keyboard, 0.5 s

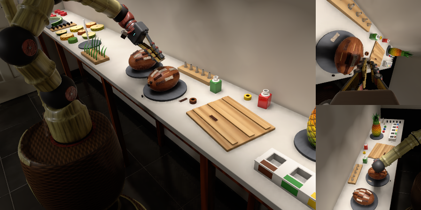R -45 483 1117, 59 64 -49, 58 -76 -29, 11. Base. Camera 1510, -6 55 83, 99 11 0

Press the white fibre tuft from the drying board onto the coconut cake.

> a44 f53 w62 k3 e14 l12 x2
